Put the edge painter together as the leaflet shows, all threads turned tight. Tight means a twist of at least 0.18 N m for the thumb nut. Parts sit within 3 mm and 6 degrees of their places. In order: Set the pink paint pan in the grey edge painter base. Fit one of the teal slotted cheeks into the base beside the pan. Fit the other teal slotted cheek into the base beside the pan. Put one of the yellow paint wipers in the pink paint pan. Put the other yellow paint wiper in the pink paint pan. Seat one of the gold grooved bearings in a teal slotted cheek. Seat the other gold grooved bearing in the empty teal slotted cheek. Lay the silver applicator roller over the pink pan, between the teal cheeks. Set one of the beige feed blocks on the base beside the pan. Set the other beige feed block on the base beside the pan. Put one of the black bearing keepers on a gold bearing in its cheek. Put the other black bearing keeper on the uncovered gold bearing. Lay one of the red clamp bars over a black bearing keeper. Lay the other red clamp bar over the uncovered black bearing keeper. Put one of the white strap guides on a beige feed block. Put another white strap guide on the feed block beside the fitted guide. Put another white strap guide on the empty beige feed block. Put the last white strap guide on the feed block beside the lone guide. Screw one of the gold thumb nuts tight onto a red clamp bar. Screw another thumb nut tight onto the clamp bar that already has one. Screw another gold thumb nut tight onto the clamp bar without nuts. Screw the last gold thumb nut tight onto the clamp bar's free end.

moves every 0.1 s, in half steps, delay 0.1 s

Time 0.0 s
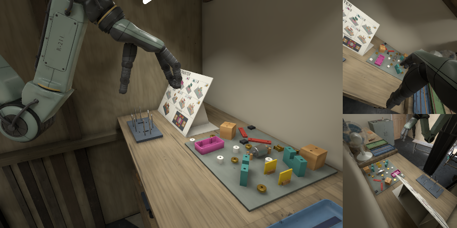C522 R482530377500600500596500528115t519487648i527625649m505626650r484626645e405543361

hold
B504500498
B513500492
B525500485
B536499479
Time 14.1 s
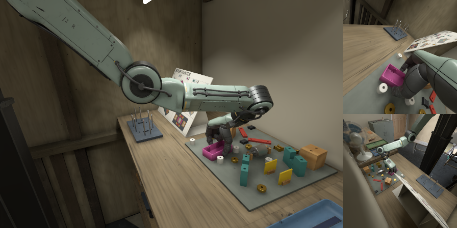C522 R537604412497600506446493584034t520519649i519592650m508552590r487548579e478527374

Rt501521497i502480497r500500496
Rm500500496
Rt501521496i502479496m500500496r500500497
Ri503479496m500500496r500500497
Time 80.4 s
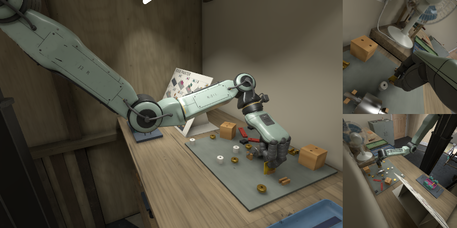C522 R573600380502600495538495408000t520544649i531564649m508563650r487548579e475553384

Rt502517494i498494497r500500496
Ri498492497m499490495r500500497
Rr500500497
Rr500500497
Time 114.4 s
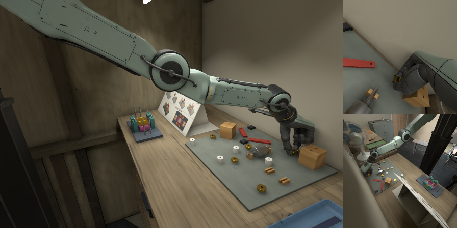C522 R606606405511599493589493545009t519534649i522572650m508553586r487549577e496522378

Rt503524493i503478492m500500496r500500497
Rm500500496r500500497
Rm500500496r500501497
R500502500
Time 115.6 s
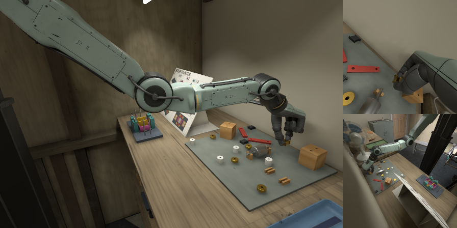C522 R596596410511599492589493545008t519535649i521572650m509554576r487551568e481538379

R434482529
R421482536499504502500
R407486541499504502500
R397488546499504502500
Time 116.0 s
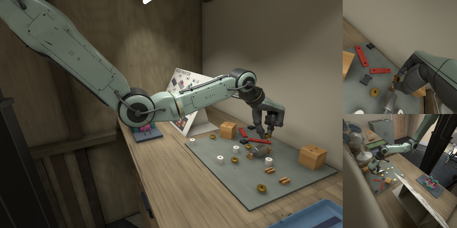C522 R579592417511599492591493542008t519535649i521572650m509554576r487552567e466550381

R394488548499504502500
R394488548499504502500
R394490548499504504500
R394490548499504504500
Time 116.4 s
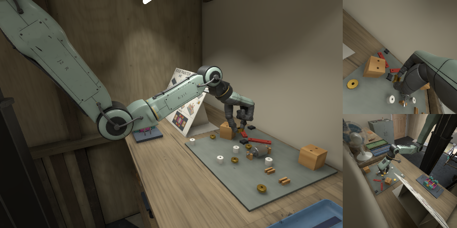C522 R555589427511599491592493539008t519535649i521572650m509554576r487552567e448558382

R394488548
R394488548499502504500
R394488550499504504500
R394490550
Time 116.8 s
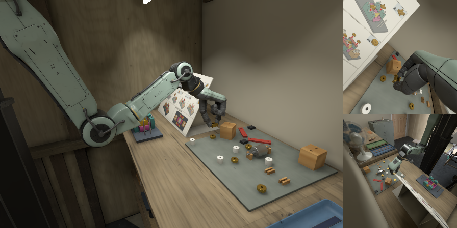C522 R535586436510599491593494537008t519535649i521572650m509554576r487552567e438562381

R394490548499502502500
R394488548499502502500
R394488548499502504500
R394488550499502504500
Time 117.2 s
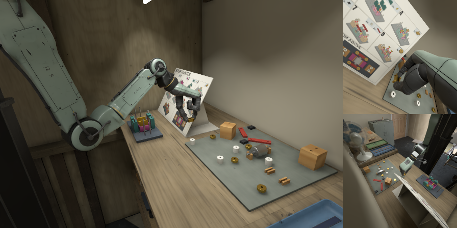C522 R508584448509599490594495534008t519535649i521572650m509554576r487552567e425564380

R394488550499502502500
R392490549499502502500
R392490547
R394488548
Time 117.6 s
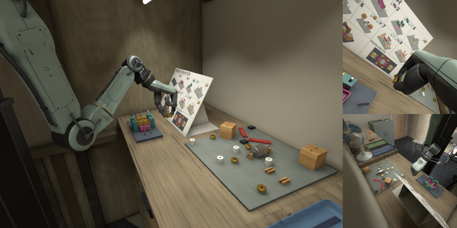C522 R485581458509599490594494533008t519535649i521572650m509554576r487552567e419565381

R394488550499502504500
R393492552
R394498550
R399506547
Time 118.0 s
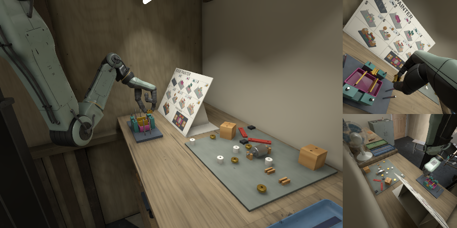C522 R461579468509599489595495532008t519535649i521572650m509554576r487552567e416564386

R406516543
R429530532
R456540519
R480536510
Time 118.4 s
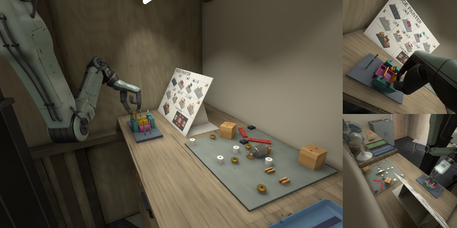C522 R446584475509599489595495532008t519535649i521572650m509554576r487552567e413563389

R494524504
R499512502t504521494i503480493
Rt503514496i502487496
Rt503510497i502490497
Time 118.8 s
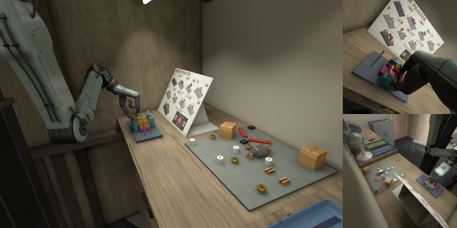C522 R445589476508599489595496532009t520535649i521572650m509554576r487552567e412564388

hold
Rt501511497
Ri501490497
hold
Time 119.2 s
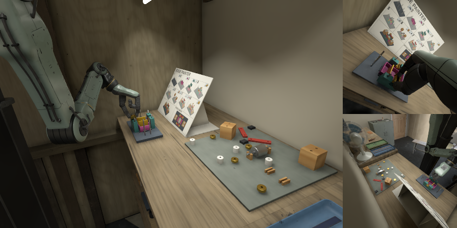C522 R445589476508599489595496532009t520535649i522572650m509554576r487552567e412564388

hold
R500502500498498499500
R500504500494496498500
hold
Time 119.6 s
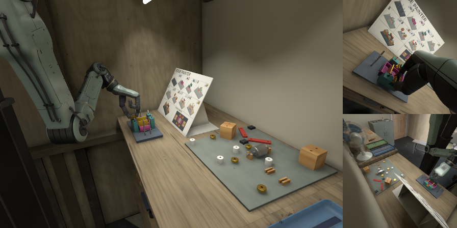C522 R445589476509599487594496534009t520535648i521572650m509554576r487552567e412564388

hold
R500498500500498500500
hold
hold
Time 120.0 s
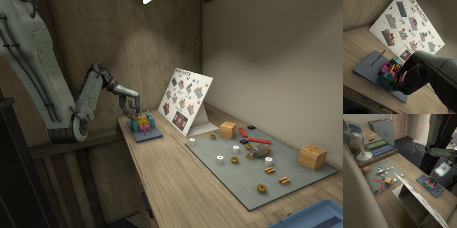C522 R445589476509599487594496535009t520535648i521572650m509554576r487552567e412564388

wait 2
R500502500
hold
R500504500
R500506500
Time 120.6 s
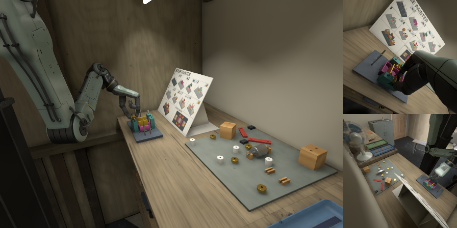C522 R445589476509599487594496535009t520535648i521572650m509554576r487552567e412564388

R498508499
R498510499
R501510498
R501510498
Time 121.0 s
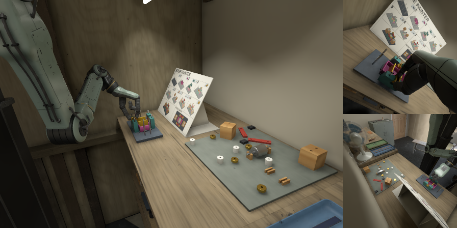C522 R445592476509599487594496535009t520535648i521572650m509554576r487552567e412564387

R500508500
R500508500
R500508500
R500510500t500511498i502489497
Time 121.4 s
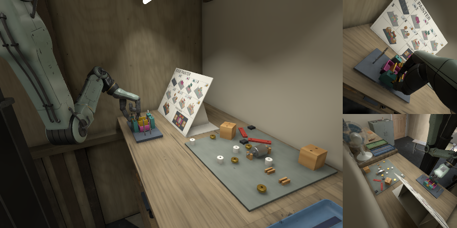C522 R445594476509599487594496535009t520535648i521572650m509554576r487552567e412564387

R500510500
R500508500
R500508500
R501506498
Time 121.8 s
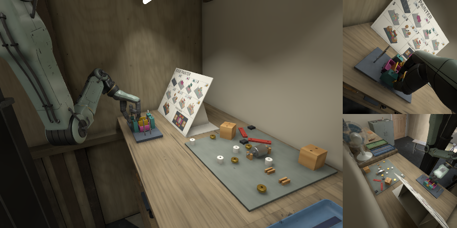C522 R445596476509599487594496535009t519535649i522572651m509554576r487552567e412564386

hold
R500500500
hold
hold
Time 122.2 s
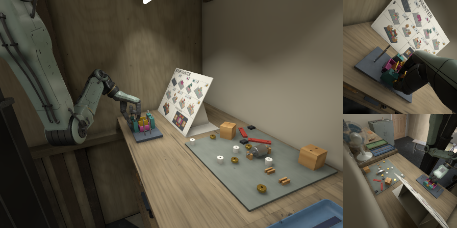C522 R445596476509599487594496535009t519535649i522572651m509554576r487552567e412564386

R500500500t501506499i501495499
Rt501500500i500499500
Rt500499500i500501500
hold
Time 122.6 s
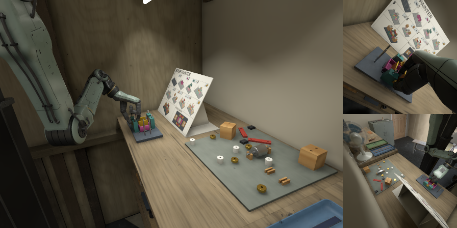C522 R445596476509599487594496535011t520533649i521573651m509554576r487552567e412564386

Rt500499500i500501500
Ri500501500
Rt500495499i499505499m500500501r500500501
Rt500492499i499510499m500500502r500498505
Rt500491499i498512499m500499509r500497508
